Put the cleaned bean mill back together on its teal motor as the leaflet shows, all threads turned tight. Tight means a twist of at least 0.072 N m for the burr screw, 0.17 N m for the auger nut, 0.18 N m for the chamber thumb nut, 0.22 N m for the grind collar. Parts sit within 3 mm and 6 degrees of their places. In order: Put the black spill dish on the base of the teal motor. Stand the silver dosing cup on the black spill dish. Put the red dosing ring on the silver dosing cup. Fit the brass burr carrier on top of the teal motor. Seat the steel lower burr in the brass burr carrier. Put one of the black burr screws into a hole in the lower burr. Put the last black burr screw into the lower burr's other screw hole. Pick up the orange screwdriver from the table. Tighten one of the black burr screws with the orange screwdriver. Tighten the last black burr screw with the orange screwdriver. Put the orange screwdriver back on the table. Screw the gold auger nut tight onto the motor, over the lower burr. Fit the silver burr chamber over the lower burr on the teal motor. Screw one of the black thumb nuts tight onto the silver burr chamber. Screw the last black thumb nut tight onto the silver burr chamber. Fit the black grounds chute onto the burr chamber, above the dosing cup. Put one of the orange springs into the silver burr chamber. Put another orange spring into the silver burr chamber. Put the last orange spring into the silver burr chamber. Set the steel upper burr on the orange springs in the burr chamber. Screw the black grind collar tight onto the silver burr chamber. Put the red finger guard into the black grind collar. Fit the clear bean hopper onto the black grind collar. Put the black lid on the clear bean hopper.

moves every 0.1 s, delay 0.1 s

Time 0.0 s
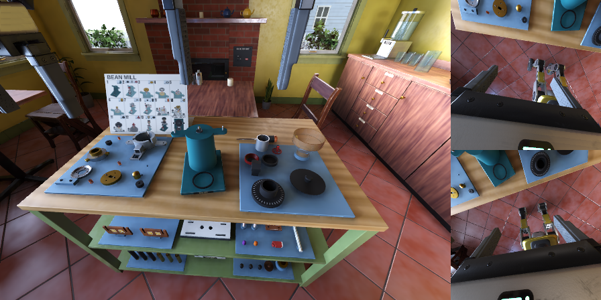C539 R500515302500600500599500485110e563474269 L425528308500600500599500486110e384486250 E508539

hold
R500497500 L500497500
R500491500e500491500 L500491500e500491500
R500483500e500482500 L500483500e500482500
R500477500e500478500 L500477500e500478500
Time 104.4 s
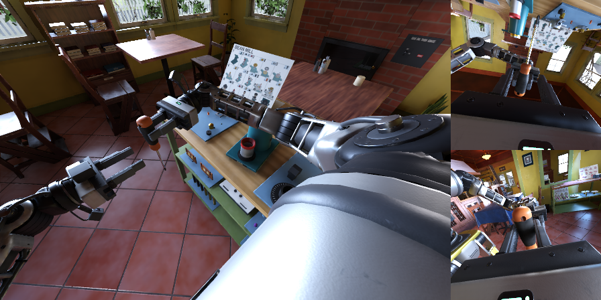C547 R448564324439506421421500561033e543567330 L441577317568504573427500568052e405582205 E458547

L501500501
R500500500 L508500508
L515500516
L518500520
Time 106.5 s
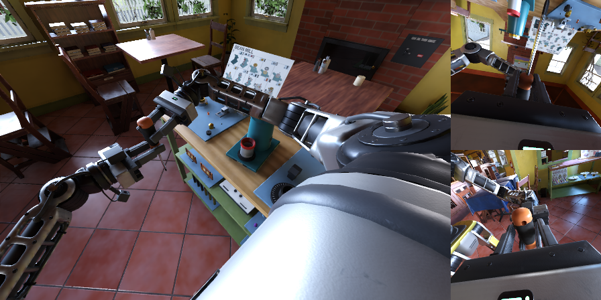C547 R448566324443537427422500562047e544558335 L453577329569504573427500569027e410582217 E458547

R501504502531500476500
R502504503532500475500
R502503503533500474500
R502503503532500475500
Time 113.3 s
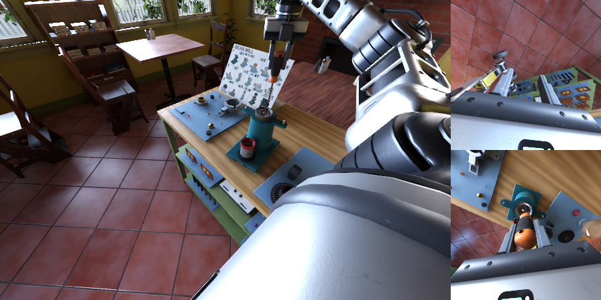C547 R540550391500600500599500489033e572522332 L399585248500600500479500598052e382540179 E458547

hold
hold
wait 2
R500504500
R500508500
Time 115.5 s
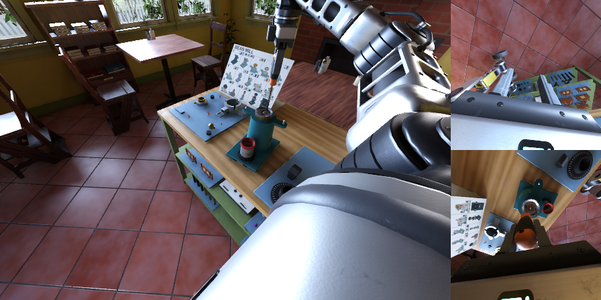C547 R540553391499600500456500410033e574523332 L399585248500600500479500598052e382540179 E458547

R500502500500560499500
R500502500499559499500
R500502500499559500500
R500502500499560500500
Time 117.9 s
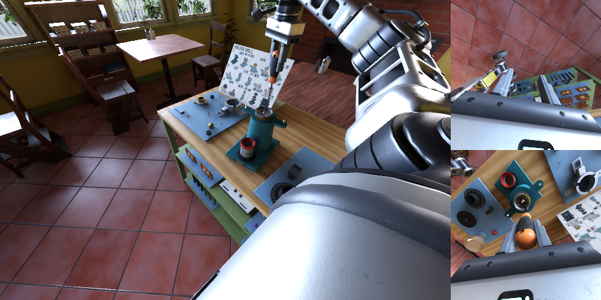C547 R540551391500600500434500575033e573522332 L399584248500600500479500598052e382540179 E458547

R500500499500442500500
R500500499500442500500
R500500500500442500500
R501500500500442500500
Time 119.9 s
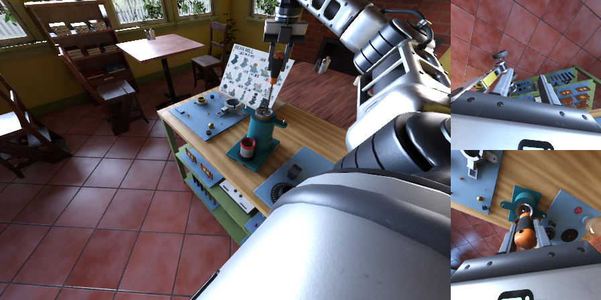C547 R540552391501600501597500477033e574522332 L399584248500600500479500598052e382540179 E458547

R500504499499557501500
R500504499499559501500
R500504499499559501500
R500504499499560501500
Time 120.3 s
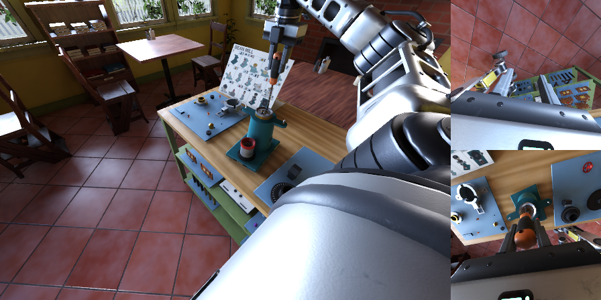C547 R540552391501600501549501413033e574523332 L399584248500600500479500598052e382540179 E458547

R500504499499560501500
R501502500499559500500e500498500
R500503500499559500500
R500503500499560499500
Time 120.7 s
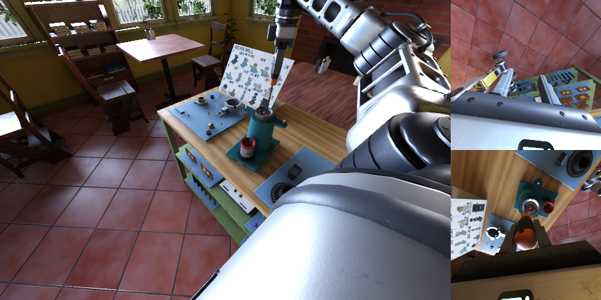C547 R540553391499600500463500407033e574523332 L399584248500600500479500598052e382540179 E458547

R500503500499559499500
R500503500499559500500
R500503500499559500500
R500503500499559500500
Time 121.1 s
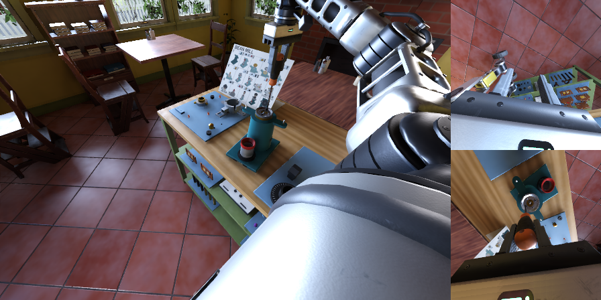C547 R540553391500600501405500469033e574523332 L399585248500600500479500598052e382540179 E458547

R500503500499559500500
R499503500499559500500e500498499
R499503500499559500500
R500503500499559500500
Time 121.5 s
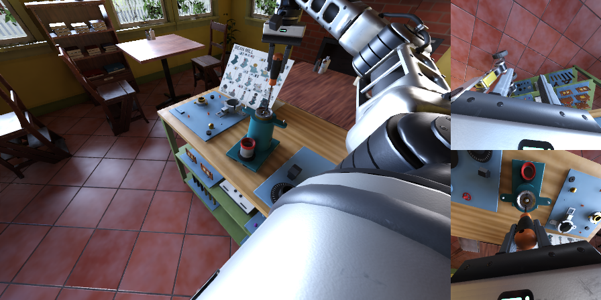C547 R540553391501600501422500563033e573523332 L399584248500600500479500598052e382540179 E458547

R500503501500559501500
R500503501500559501500
R500503501500559501500
R499503501500555501500
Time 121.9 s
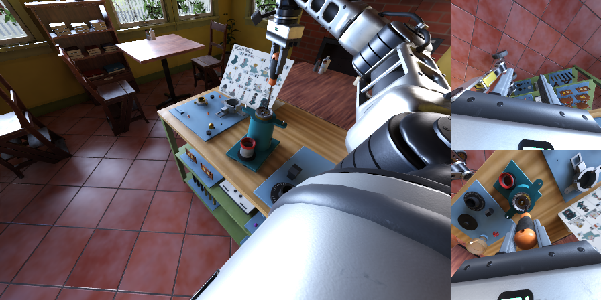C547 R540553391501600500499500600033e573523332 L399584248500600500479500598052e382540179 E458547

R499503501500535500500
R499503501500513500500
hold
hold
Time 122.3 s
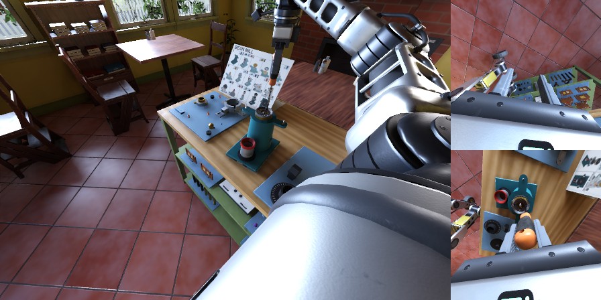C547 R540553391501600500530500596033e573523333 L399584248500600500479500598052e382540179 E458547

R500498501500500501500
R500494501500496501500
R499494500500476500500
R499497499500454500500
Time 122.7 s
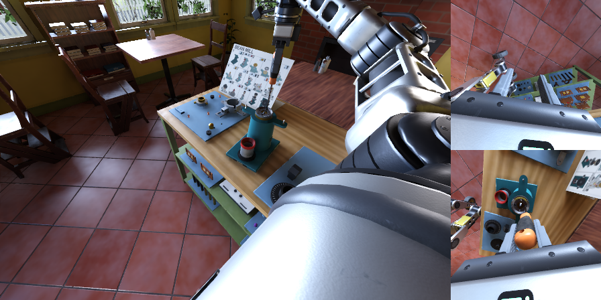C547 R540551391500600500523500597033e572523333 L399584248500600500479500598052e382540178 E458547

R500500500500444500500
R500501500500442500500e502497498
R500500499500442500500
R500499499500442500500
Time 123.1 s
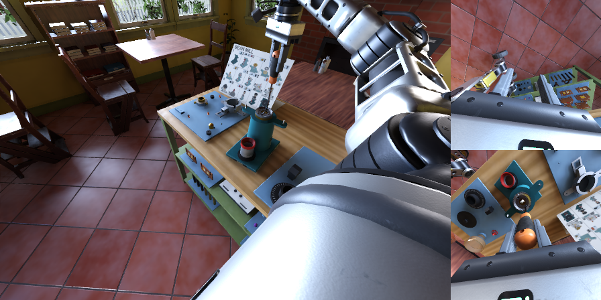C547 R539551391500600500434500575033e573522332 L399584248500600500479500598052e382540179 E458547

R500500499500442500500
R500500500500441500500
R500500500500441500500
R500500499500442500500
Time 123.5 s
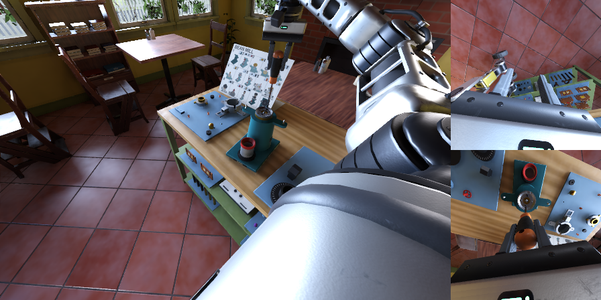C547 R540551391500600500400500508033e573522332 L399584248500600500479500598052e382540179 E458547

R501500499500442500500
R501500500500442500500
R501500500500442500500
R500500500500442500500e501497499
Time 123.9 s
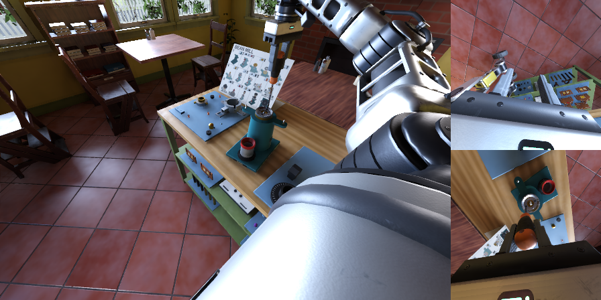C547 R540551391500600500439500421033e573523332 L399584248500600500479500598052e382540179 E458547

R501500500500442500500
R501499501500442500500
R501500501500441500500
R500500500500441500500
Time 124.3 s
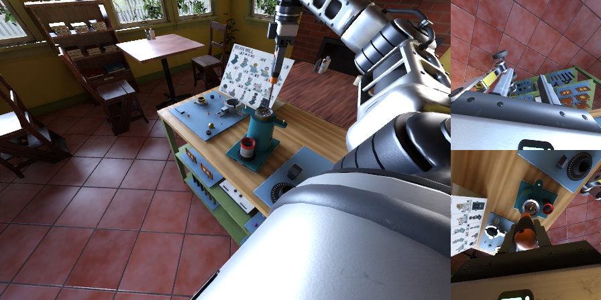C547 R540551391500600500511500401033e574522332 L399584248500600500479500598052e382540179 E458547

R500500500500442500500
R500500501500442500500
R500500501500442499500
R500500500500446499500
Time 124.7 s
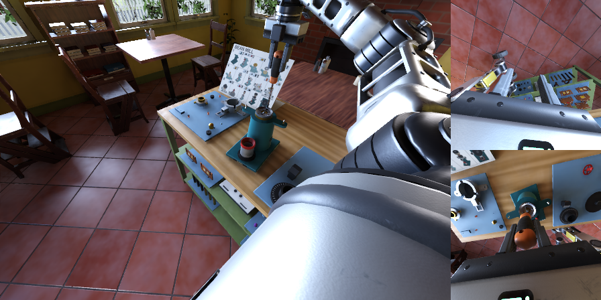C547 R540552391500600500589500455033e573522332 L399584248500600500479500598052e382540179 E458547

R499503500500466500500
R499506500500492500500
R500504500500522500500
R501503499499546500500e502498498
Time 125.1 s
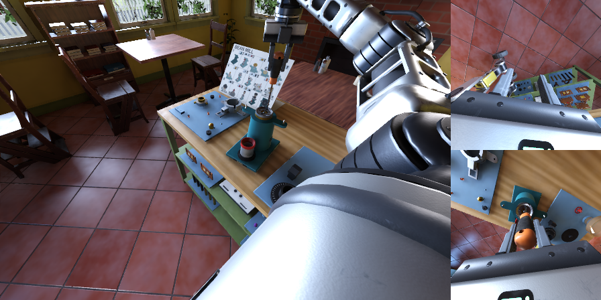C547 R540552391500600501595500469033e574523332 L399584248500600500479500598052e382540179 E458547

R501503499499557501500
R500503499499560501500
R500503499499560501500
R499503500499559501500
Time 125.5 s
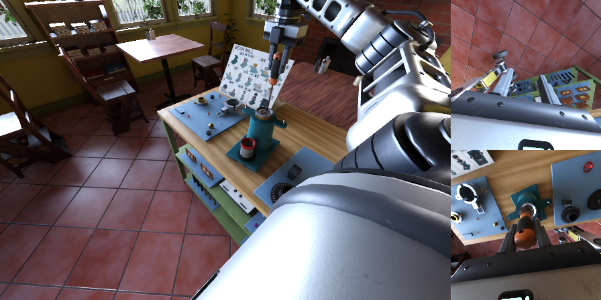C547 R540553391500600501548501412033e574522332 L399585248500600500479500598052e382540179 E458547

R500503500499559501500
R499503500499560501500
R499504500500560500500
R499504500500560500500
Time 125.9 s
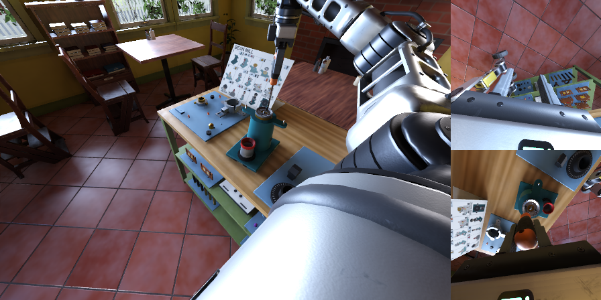C547 R540553391500600500463500407033e574523332 L399585248500600500479500598052e382540179 E458547

R499503500500559501500
R501502500499559501500e500498500
R500502500499559500500
R500502500499559500500
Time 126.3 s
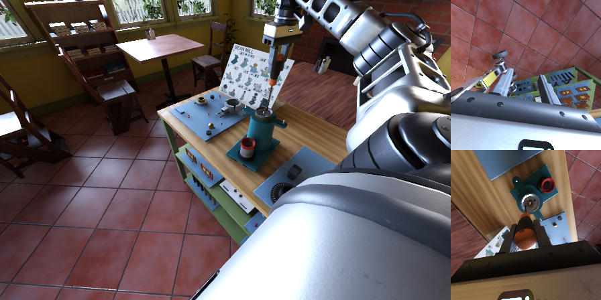C547 R540553391499600501405500469033e574523332 L399584248500600500479500598052e382540179 E458547

R499502500499559500500
R499502500499560500500
R499502500499559500500
R500501500500559500500
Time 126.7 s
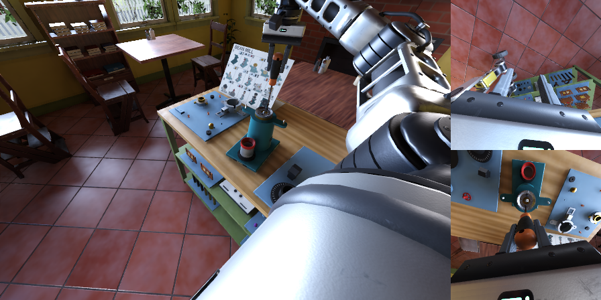C547 R539553391500600501423500563033e573523332 L399584248500600500479500598052e382540179 E458547

R500501500500559501500e501498499
R500501501500558501500
R500501501500558501500
R500501501500554500500
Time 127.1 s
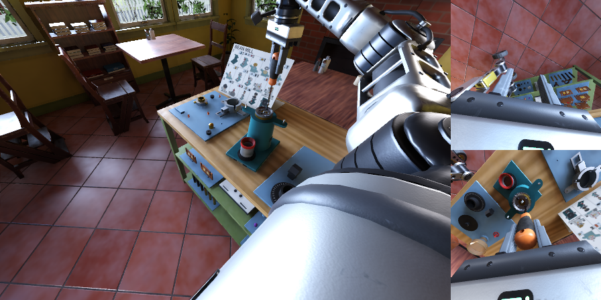C547 R540553391501600500500500600033e573522332 L399584248500600500479500598052e382539179 E458547

R500501501500534500500
R500501501500512501500
hold
hold
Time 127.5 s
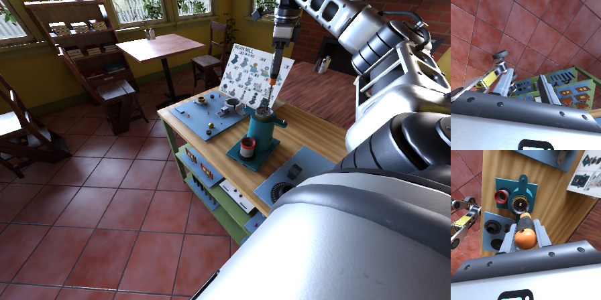C547 R540553391500600500530500595033e573523332 L399584248500600500479500598052e382539179 E458547

R499497500500500500500
R499494500500496500500
R499495500500475500500
R500498500500453500500
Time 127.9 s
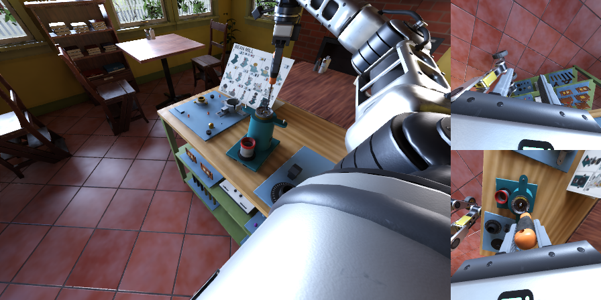C547 R540551391500600500515500599033e572522333 L399584248500600500479500598052e382539179 E458547

R500499500500444500500
R500500499500442500500
R500500499500442500500
R500500499500442501500e503497498
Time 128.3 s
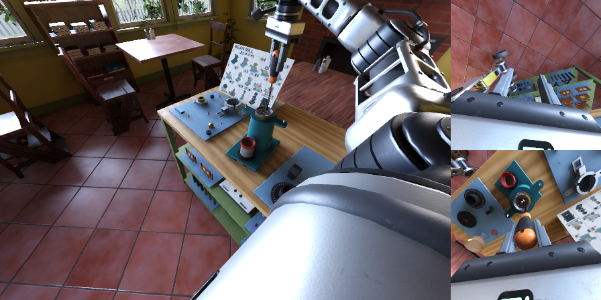C547 R540551391501600500443500582033e573522332 L399584248500600500479500598052e382539179 E458547

R500500500500442501500
R500499500500442500500
R500500499500442500500
R500500499500441500500
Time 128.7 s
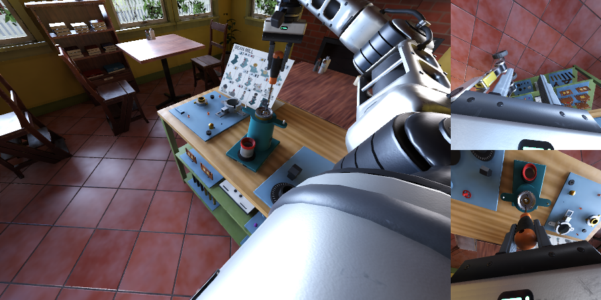C547 R539552391500600500400500508033e573522332 L399584248500600500479500598052e382540179 E458547

R501500500500442500500
R501500500500442500500
R501500500500442500500
R501500500500442500500
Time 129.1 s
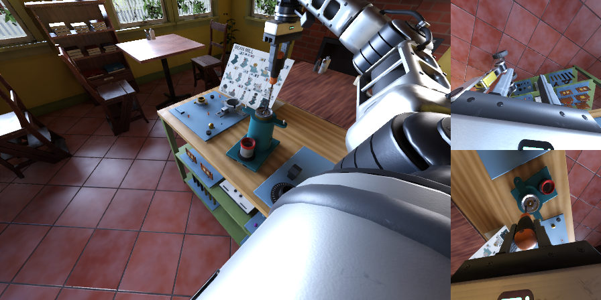C547 R540552391500600500439500421033e573522332 L399584248500600500479500598052e382540179 E458547

R501500500500442500500
R501500500500441500500
R500500501500441500500e501497498
R500500501500442500500
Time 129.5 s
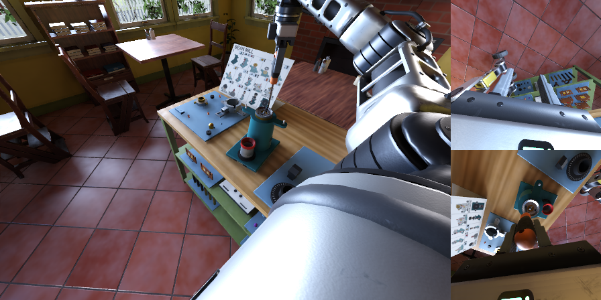C547 R540552391500600500522500403033e573522332 L399584248500600500479500598052e382540179 E458547

R500499501500442500500
R500500500500442500500
R500500500500442500500
R500500500500445500500
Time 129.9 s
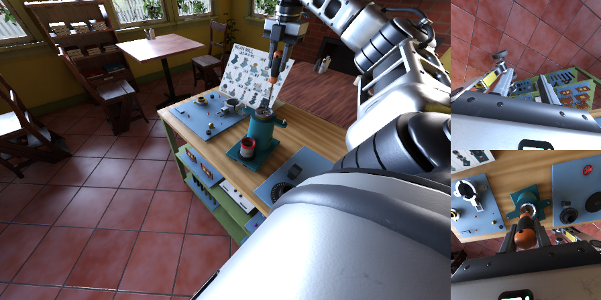C547 R540552391500600500589500455033e574522332 L399584248500600500479500598052e382539179 E458547

R500503500500466500500
R500506500500492500500
R500504500500523500500
R500502501500547499500
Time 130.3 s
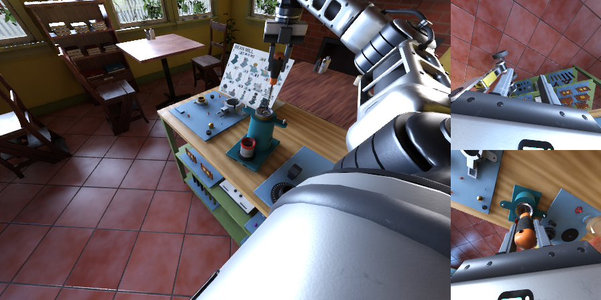C547 R540553391500600500595500469033e574522332 L399584248500600500479500598052e382540179 E458547

R500502501500556499500
R501502500500558500500
R501502500501559500500e504498497
R501502500500559499500
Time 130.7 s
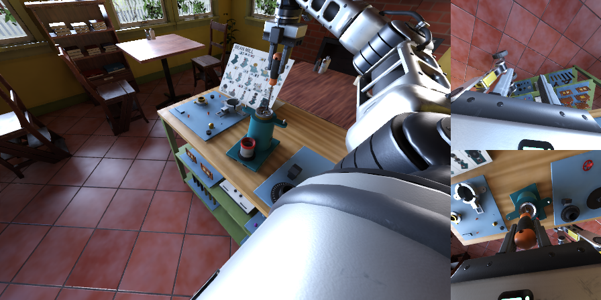C547 R540553391499600500548500412033e574522332 L399584248500600500479500598052e382539179 E458547

R500501500500559499500
R500502500500558499500
R501502499500558500500
R501502499500558500500
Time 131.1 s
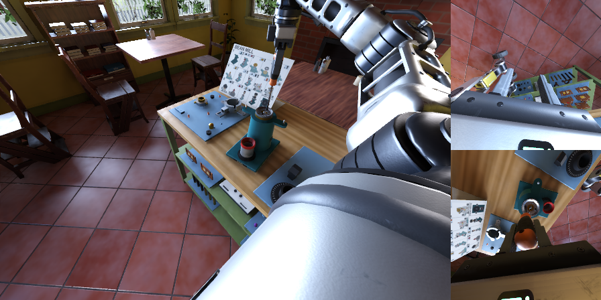C547 R540553391500600500463500407033e574522332 L399584248500600500479500598052e382540179 E458547

R500502500499558499500
R499502500499558499500
R500502500499559499500
R500502500500559500500
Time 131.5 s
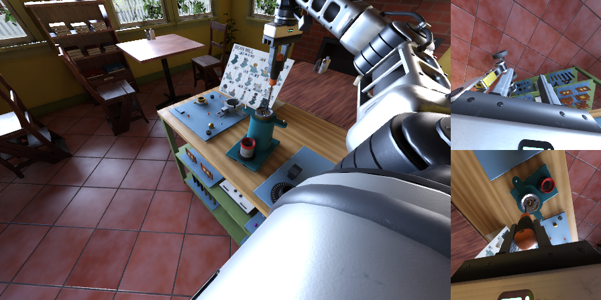C547 R540553391500600501405500470033e574523332 L399584248500600500479500598052e382540179 E458547

R500502500500558500500e501498499
R500502500499558500500
R500502500499558500500
R500502500499558500500
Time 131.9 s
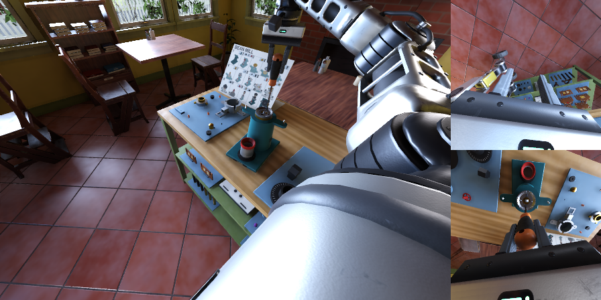C547 R540553391500600501416500555033e574523332 L399585248500600500479500598052e382540179 E458547

R500502500500558500500
R500502501500559500500
R500502501500559501500
R500502501500554501500
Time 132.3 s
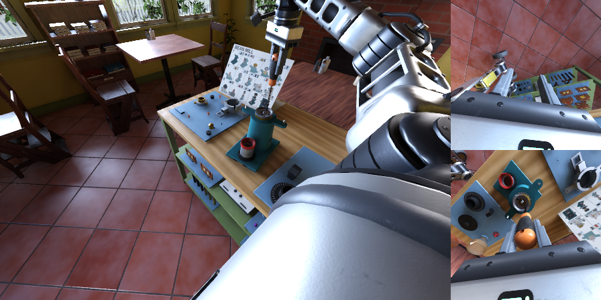C547 R540553391501600500500500600033e573523332 L399585248500600500479500598052e382540179 E458547

R500502501500533500500
R499502501500512500500
hold
hold
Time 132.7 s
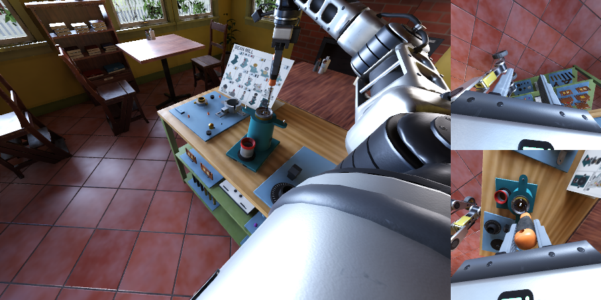C547 R540553391501600500530500595033e573523333 L399585248500600500479500598052e382540179 E458547

R500498500
R500494500500495501500
R499494500500475501500
R499497500500453500500e499496500
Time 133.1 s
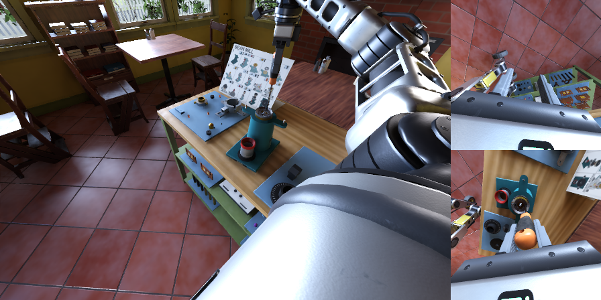C547 R540552391500600500515500599033e573523332 L399584248500600500479500598052e382540179 E458547

R500499500500443499500
R500500499500442500500
R499500499500442500500
R500500499500442500500
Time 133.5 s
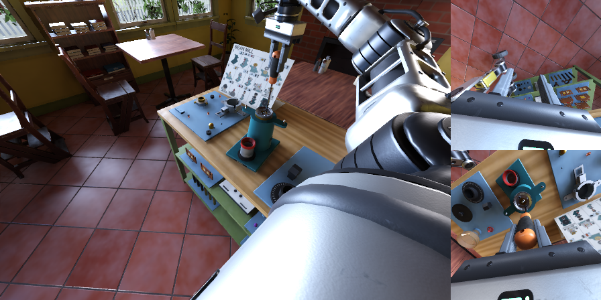C547 R539552391500600500434500575033e573522332 L399584248500600500479500598052e382540179 E458547

R500500499500442500500
R500500500500442500500
R501500500500442500500
R501500500500442500500
